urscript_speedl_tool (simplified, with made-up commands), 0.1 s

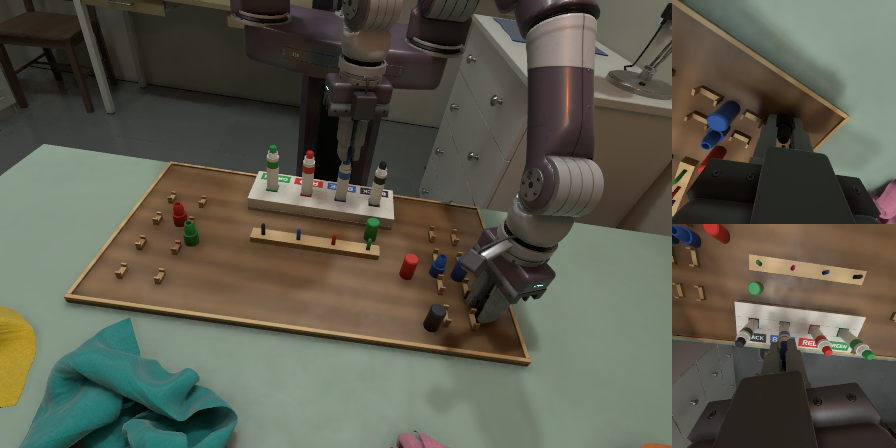R 62 325 563, 0 100 -1, -98 0 -22, 11. L 277 436 341, 0 100 0, 30 0 -95, 22. Base. Camera 465, 8 66 75, 99 -12 0

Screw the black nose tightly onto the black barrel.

right: speedl(in_tool([0.002, 0.000, 0.007, 0.00, 0.00, 0.00]), a=5)
right: rq_move(255)
left: speedl(in_tool([0.000, 0.000, 0.000, 0.00, 0.00, 0.00]), a=5)
left: rq_move(255)
set_base([0.000, 0.000, 0.00])
